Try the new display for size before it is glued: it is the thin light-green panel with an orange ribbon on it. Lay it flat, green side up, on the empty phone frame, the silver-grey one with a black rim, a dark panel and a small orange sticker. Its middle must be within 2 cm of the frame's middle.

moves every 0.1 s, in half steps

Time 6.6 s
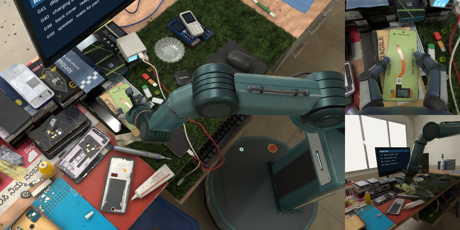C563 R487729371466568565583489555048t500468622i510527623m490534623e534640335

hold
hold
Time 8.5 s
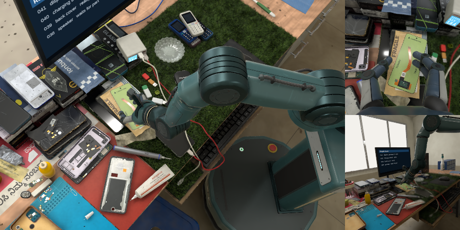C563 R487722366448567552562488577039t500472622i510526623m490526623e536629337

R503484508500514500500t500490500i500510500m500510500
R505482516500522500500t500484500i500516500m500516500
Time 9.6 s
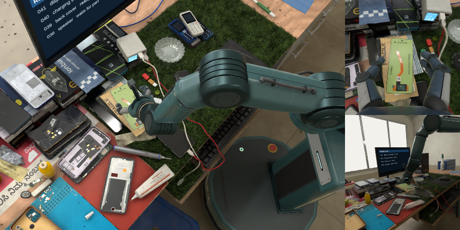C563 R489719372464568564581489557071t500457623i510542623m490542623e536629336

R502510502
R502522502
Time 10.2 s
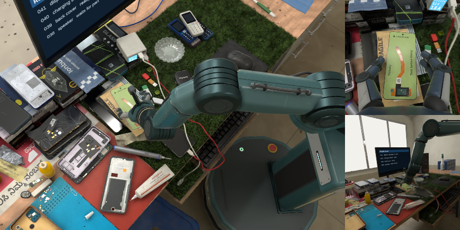C563 R489728372464567565582489557071t500457623i510542623m490542623e534637336

R502512500500500500500
R502506500
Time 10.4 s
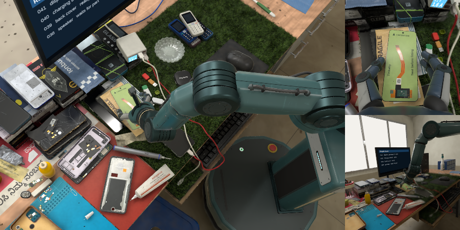C563 R489729372464567565582489557071t500457623i510542623m490542623e534639336

hold
R502502502
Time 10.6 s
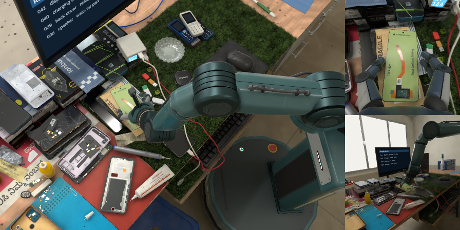C563 R489729372464567565582489556071t500457622i510542623m490542623e534639335

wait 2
R502500502t500508500i500492500m500492500
R502498502t500512500i500488500m500488500
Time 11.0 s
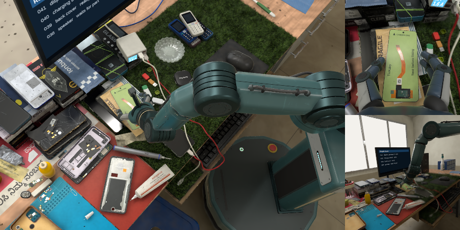C563 R488729372464567565582489557069t500458622i510541623m490541623e534639336

Ri500488500m500488500
Rt500507500i500490500m500494500
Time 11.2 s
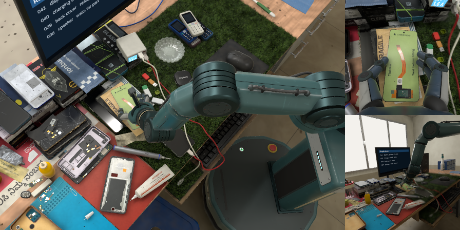C563 R488729372464567565582489557053t500466623i510533623m490533623e534639336

Rt500504500i500495500m500501500
Rt500501500i500499500m500498500
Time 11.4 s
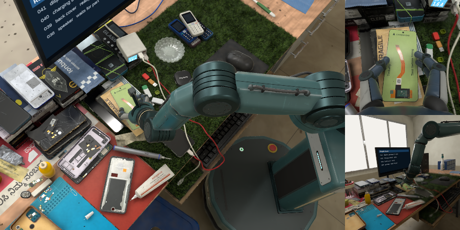C563 R489729372464567565582489557049t500467623i510529623m490533623e534639336

R502498502t500504499i500498499m500495499
Rt500507498i500496499m500492499
Rt500508498m500491499
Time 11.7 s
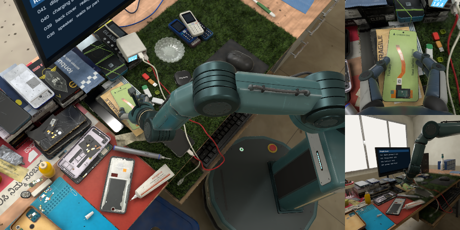C563 R489729372464567565582489557047t500468622i510526623m490534623e534639336

hold
Ri500498500
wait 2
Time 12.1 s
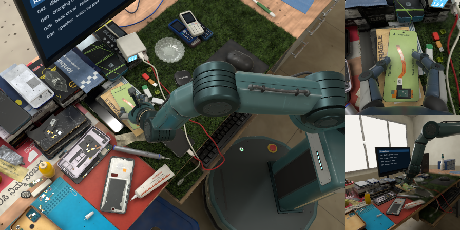C563 R489729372464567565582489557046t500469622i510524622m490534624e534639336

R502492500
R502484500
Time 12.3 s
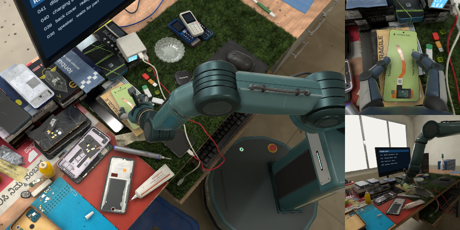C563 R489728372464567565582489557046t500469622i510524622m490534624e534638335

R502478496500494500500
R501474492500488500500
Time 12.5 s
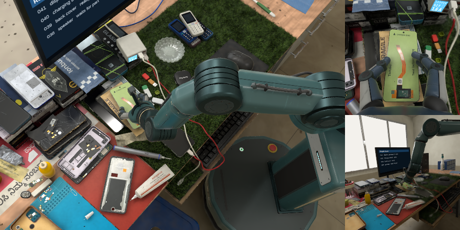C563 R488726371462567564580489559046t500469622i510524622m490534624e534636335

R503476488500476500500
R503480486500464500500
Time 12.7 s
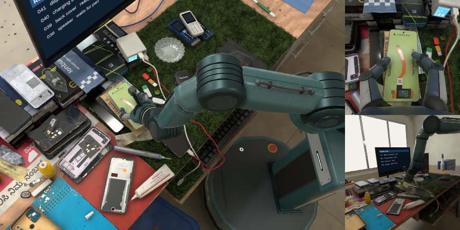C563 R488723369456567559573488567046t500469622i510524622m490534624e535632335

R502482480500456500500
R500482474500452500500
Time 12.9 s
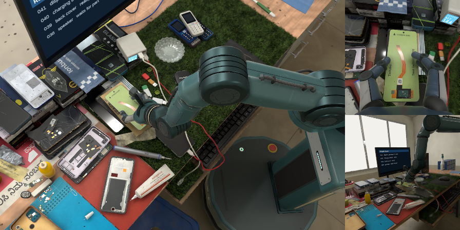C563 R488721366447567551561488579046t500469622i510524622m490534624e536629337

R500484468500448500500
R501488464500448500500
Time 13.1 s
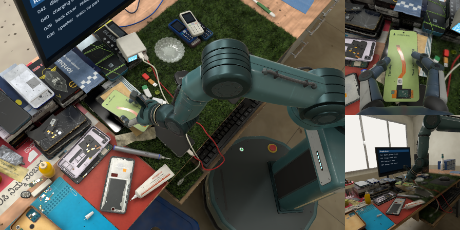C563 R488720362438567540544488589046t500469622i510524622m490534624e536626339

R499490462498448500500
R499490460498448500500
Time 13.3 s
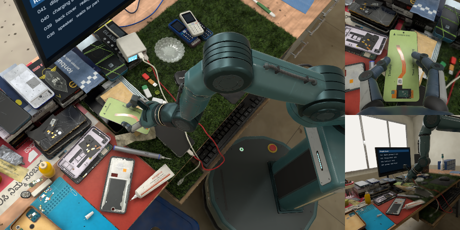C563 R487719357431567527527488596046t500469622i510524622m490534624e537624341

R499492456498448500500
R498496454500448502500
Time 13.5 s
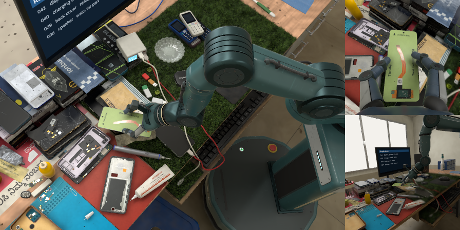C563 R487718352427567514508489599046t500469622i510524622m490534624e537623344

R496498454500446502500
R496498454500446500500
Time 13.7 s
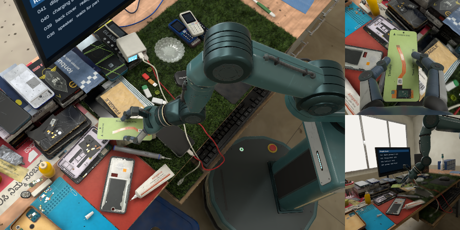C563 R487718346426567499488488599046t500469622i510524622m490534624e537623346

R496500452498448500500
R494502450498448500500
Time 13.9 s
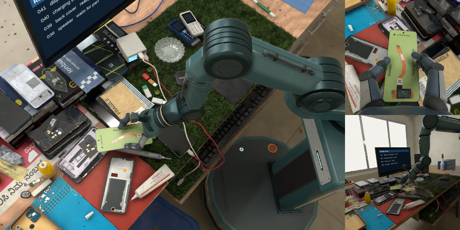C563 R486719341428567485470489595046t500469622i510524622m490534624e537623348

R494504452500446500500
R494506452500446500500
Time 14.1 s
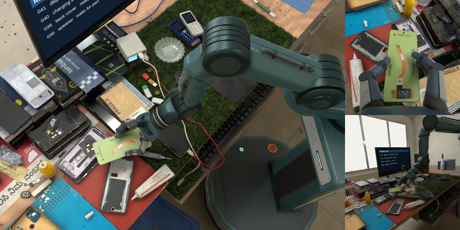C563 R486719335432568471451489587046t500469622i510524622m490534624e537624350

R494510454498448500500
R494510454498448502500
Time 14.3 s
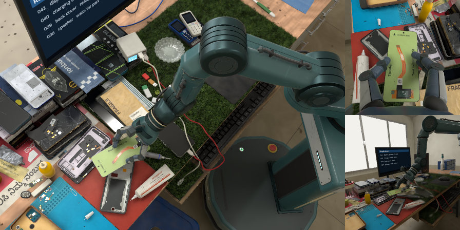C563 R485721329439567458436489576046t500469622i510524622m490534624e536626352

R495512456500448502500
R493514460500448500500
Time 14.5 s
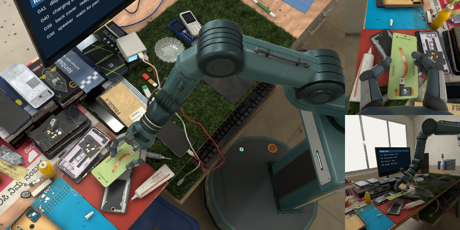C563 R484722324448567447422489562038t500473621i510524622m490528623e535629353

R493514462500448500500t500509499i500495500m500489499
R495516466500448502500t500498502i500503501m500500501
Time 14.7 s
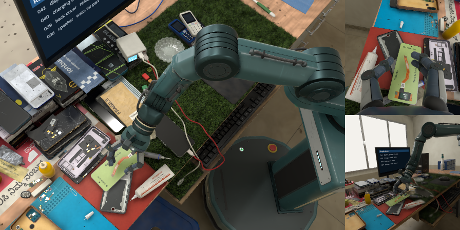C563 R483724320459567438412489546031t500477621i510522623m490523622e535634354

R498516476500458502500t500497502
R501508490500478500500
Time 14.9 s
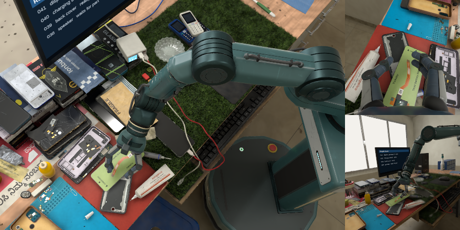C563 R483726318468567433407488534037t500474622i510525623m490525623e534639354

Rt500498500m500502500
hold
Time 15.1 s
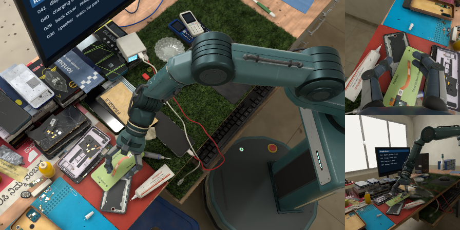C563 R483726317468567433406489533039t500473622i510526623m490526623e534640354

hold
R502494502502506500500t500491500i500509500m500509500
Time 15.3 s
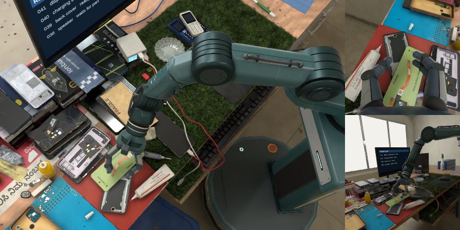C563 R483725318468567433406488533040t500472622i510527623m490527623e534640354

R502486506504512498500t500484500i500516500m500516500
R499480514504522498500
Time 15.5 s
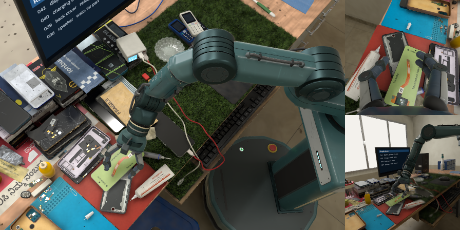C563 R483724319465569436408489539059t500462623i510536624m490536624e534637354

R496480526506532498500
R494488533508534495500
